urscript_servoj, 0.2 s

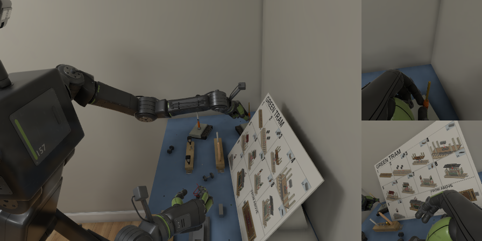R joints 39 46 -67 109 -141 12 -88, 462 -8 130, -4 94 -35, 100 5 0, 30, tips 15 24 124, 24 69 125, 6 69 126, -10 40 66, -21 39 59. L joints 41 30 -23 64 -6 -73 119, 653 477 77, 62 4 -78, 11 -99 3, 0, tips 18 -35 106, 19 -53 108, 7 -43 68, -10 -41 61, -22 -40 55. Torso joints 461. Base. Camera 571 -480 635, -20 85 -49, 98 14 -14
servoj([0.6796, 0.8073, -1.1700, 1.8970, -2.4641, 0.2024, -1.5319]) # right
rq_move(175) # right
set_thumb([0.015, 0.024, 0.124]) # right
set_index([0.024, 0.069, 0.125]) # right
set_middle([0.006, 0.069, 0.126]) # right
set_ring([-0.010, 0.040, 0.066]) # right
set_little([-0.021, 0.039, 0.059]) # right
servoj([0.7229, 0.5292, -0.3961, 1.1129, -0.1111, -1.2724, 2.0721]) # left
rq_move(255) # left
set_thumb([0.018, -0.035, 0.106]) # left
set_index([0.019, -0.053, 0.108]) # left
set_middle([0.007, -0.043, 0.068]) # left
set_ring([-0.010, -0.041, 0.061]) # left
set_little([-0.022, -0.040, 0.055]) # left
set_torso([0.461])
set_base([0.000, 0.000, 0.0000])

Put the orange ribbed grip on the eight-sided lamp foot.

set_ring([-0.010, 0.040, 0.065]) # right
servoj([0.7910, 0.5016, -0.4107, 1.0082, -0.0796, -1.3134, 1.9852]) # left
set_thumb([0.018, -0.038, 0.105]) # left
set_index([0.019, -0.051, 0.107]) # left
set_middle([0.007, -0.044, 0.068]) # left
set_ring([-0.010, -0.041, 0.060]) # left
set_little([-0.021, -0.040, 0.055]) # left
set_base([0.000, 0.000, -0.0005])
